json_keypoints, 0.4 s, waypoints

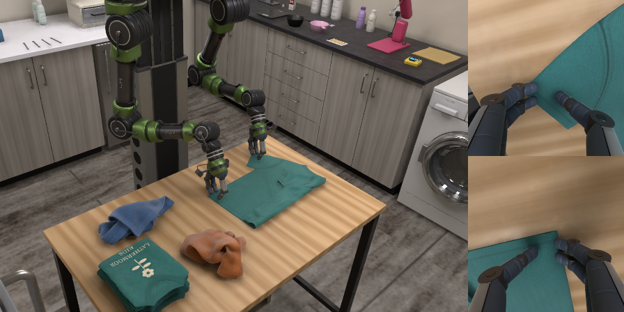R 409 -108 838, 0 0 -100, -99 11 0, 23, tips 0 -20 145, 12 19 147, -12 20 146. L 317 192 838, 1 0 -100, 95 -31 1, 23, tips 0 21 145, 12 -19 146, -12 -19 146. Base. Camera 1355 -949 1851, -60 58 -56, 67 74 5
{"right": {"points": [408.5, -107.7, 957.6, 430.4, -110.4, 837.7, 387.8, -105.8, 837.5], "thumb": [0.0, -20.4, 145.1], "index": [11.5, 19.3, 146.6], "middle": [-11.5, 19.8, 146.4]}, "left": {"points": [316.8, 192.8, 957.6, 337.7, 185.6, 837.7, 297.0, 198.9, 837.4], "thumb": [0.0, 20.9, 145.0], "index": [11.5, -19.4, 146.3], "middle": [-11.5, -18.6, 145.9]}, "base": [0.0, 0.0, 0.000]}

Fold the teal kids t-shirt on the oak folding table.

{"right": {"points": [410.8, -107.2, 954.6, 427.5, -109.6, 834.6, 394.1, -106.0, 834.6], "thumb": [0.0, -15.9, 145.3], "index": [11.5, 14.4, 146.6], "middle": [-11.5, 14.6, 146.4]}, "left": {"points": [317.8, 192.9, 954.9, 333.8, 187.1, 834.9, 301.9, 197.5, 834.9], "thumb": [0.0, 15.5, 145.6], "index": [11.5, -14.7, 146.5], "middle": [-11.5, -14.9, 146.3]}}
